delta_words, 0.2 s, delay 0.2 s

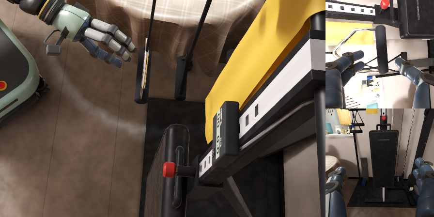R -423 1026 228, 100 7 -3, -3 -3 -100, 126, tips 0 -75 146, 12 74 147, -12 74 147. L -4 805 390, 84 31 -44, -28 95 14, 58, tips 0 38 145, 12 -37 146, -12 -37 146. Camera 2117, 10 94 33, 99 -10 0

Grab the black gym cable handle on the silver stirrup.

R right 0 L right 57 down 35 near 34 tipaway 1 tipleft 2 open 1t500500500i500500500m500500500
